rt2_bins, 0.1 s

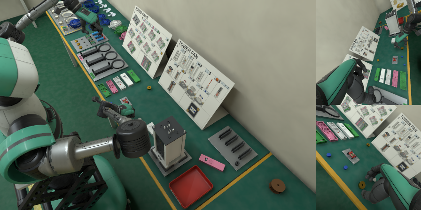R 405 1 43, -1 0 -100, 96 26 -1, 33, tips 15 23 124, 23 71 125, 6 71 125, -10 40 66, -22 39 60. L 454 359 334, 0 0 -100, -67 74 0, 29, tips 16 -16 107, 16 -77 108, 6 -44 74, -10 -40 66, -22 -39 60. Base. Camera 218 -657 985, 31 53 -79, 84 -55 -4

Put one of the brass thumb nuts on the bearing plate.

0 128 129 122 128 128 128 166 128 128 128 128 128 128 128 128 128 128 128 128 128 128 128 128 128 128 128 128 128 178 128 128 128 128 128 128 128 128 128 128 128 128 128 128 128 128 128 128
